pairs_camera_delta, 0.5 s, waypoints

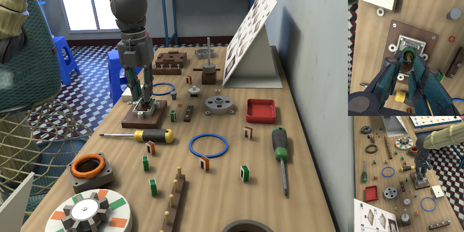R -89 -67 803, 8 86 51, 98 3 -21, 20. Camera 423, -8 -86 -51

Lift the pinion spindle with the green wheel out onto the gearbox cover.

position x=+0 y=+1 z=+2 rotation rx=-0.1 ry=+0.0 rz=-0.1 grip=-20
